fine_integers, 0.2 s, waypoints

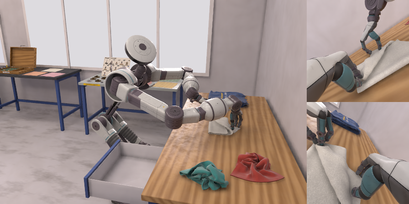R 879 113 825, 0 2 -100, 30 95 2, 46, tips 21 25 154, 30 91 155, 6 91 155. L 693 226 840, 33 6 -94, -93 -15 -33, 0, tips 21 -44 153, 31 -64 155, 5 -63 153. Base. Camera 1023 -1729 1587, -38 87 -31, 92 40 0
87902,11323,82478,-4794,-30980,-282,4612,2100,2473,15365,3023,9134,15478,551,9116,15473,69271,22624,83979,-21779,18591,-3159,0,2115,-4391,15315,3054,-6357,15526,534,-6261,15347,0,0,0

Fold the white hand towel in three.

87901,11326,82143,-4793,-30983,-281,4645,2073,2408,15294,3026,9121,15479,547,9102,15441,69257,22597,83996,-21774,18593,-3160,0,2570,-8001,13762,2795,-3762,14292,638,-5364,14779,-5,1,3
